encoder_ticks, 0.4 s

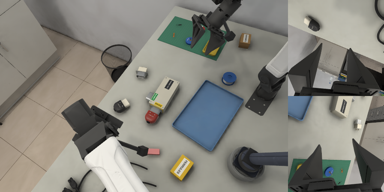R joints -16 -3 119 53 51 32, 337 -248 923, 32 57 -76, 58 51 63, 75. L joints 11 -9 119 38 86 23, 375 210 916, 52 -17 -84, -11 96 -27, 63. Camera 108 261 1512, 39 -32 -86, -76 -64 -11
1865,2010,3399,2656,2623,2412,75,2170,1940,3398,2477,3025,2308,63

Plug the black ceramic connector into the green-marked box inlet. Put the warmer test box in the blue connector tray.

2020,2076,3311,2656,2662,2157,75,2184,2093,3267,2531,2993,2493,63
